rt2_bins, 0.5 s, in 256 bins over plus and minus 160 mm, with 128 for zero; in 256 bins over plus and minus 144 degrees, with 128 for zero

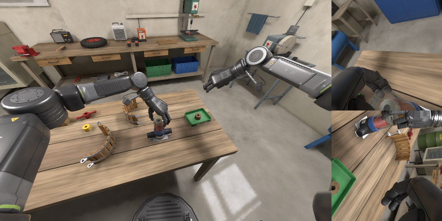R 592 -306 238, 54 -8 -84, -9 98 -15, 50, tips 15 14 124, 24 79 125, 6 79 125, -10 40 66, -22 39 60. L 464 0 138, 0 1 -100, 50 87 1, 58, tips 15 -10 124, 24 -83 125, 7 -83 125, -10 -40 63, -21 -39 56. Base. Head -4 42. Camera 105 -8 584, 70 -6 -72, -8 -100 0

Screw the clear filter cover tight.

0 128 128 128 128 128 128 121 128 128 128 128 128 128 128 128 128 128 128 128 128 128 128 128 128 128 128 128 165 104 128 128 128 128 128 128 128 128 128 128 128 129 128 128 131 128 128 128 128 128
